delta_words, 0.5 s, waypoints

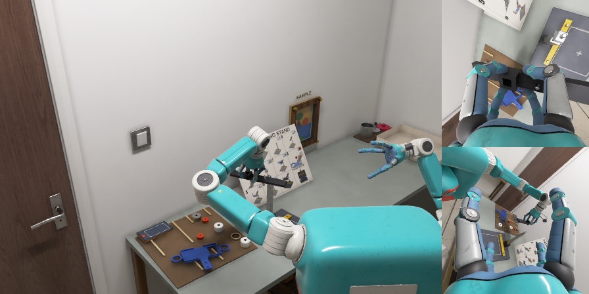R 535 848 1463, -95 7 -30, -30 -1 96, 126, tips 0 -73 123, 72 0 123, 0 72 123, -72 0 123. L 95 983 1591, -13 95 29, 96 4 28, 38, tips 0 25 122, 26 0 122, 0 -26 122, -26 0 122. Base. Camera 1253, -1 47 88, 100 3 0

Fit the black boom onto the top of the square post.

R right 0 tipaway 0 L right 90 up 11 away 21 tipnear 4 cw 13 tipleft 9 close 15t500467478i457500466m500544465r543500465 B500500500
